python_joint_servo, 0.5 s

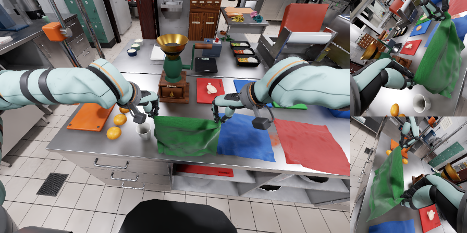R joints 84 72 -67 132 99 -65 49, 386 -99 1095, 0 0 -100, 60 80 0, 0, tips 12 30 105, 20 40 105, 4 42 107. L joints 75 65 -55 139 93 -95 94, 385 111 1094, 0 0 -100, -90 43 0, 0, tips 12 -39 104, 23 -42 105, 3 -35 104. Torso joints 299. Base. Head 6 46. Camera 109 8 1424, 64 7 -77, 10 -100 -1
right.servo_j([1.458, 1.254, -1.162, 2.306, 1.722, -1.138, 0.855])
right.gripper.move(0.000)
right.move_thumb(0.012, 0.030, 0.105)
right.move_index(0.020, 0.040, 0.105)
right.move_middle(0.004, 0.042, 0.107)
left.servo_j([1.314, 1.140, -0.958, 2.417, 1.628, -1.665, 1.641])
left.gripper.move(0.000)
left.move_thumb(0.012, -0.039, 0.104)
left.move_index(0.023, -0.042, 0.105)
left.move_middle(0.003, -0.035, 0.104)
torso.move(0.299)
base.move(0.000, 0.000, 0.000)
head.move(0.098, 0.799)

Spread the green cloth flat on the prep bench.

right.servo_j([1.352, 1.161, -1.194, 2.143, 1.633, -1.065, 0.693])
right.move_thumb(0.014, 0.051, 0.097)
right.move_index(0.016, 0.030, 0.100)
right.move_middle(0.004, 0.033, 0.102)
left.servo_j([1.175, 1.067, -0.977, 2.268, 1.446, -1.562, 1.455])
left.move_thumb(0.015, -0.054, 0.097)
left.move_index(0.017, -0.031, 0.101)
left.move_middle(0.004, -0.032, 0.102)
head.move(0.100, 0.799)
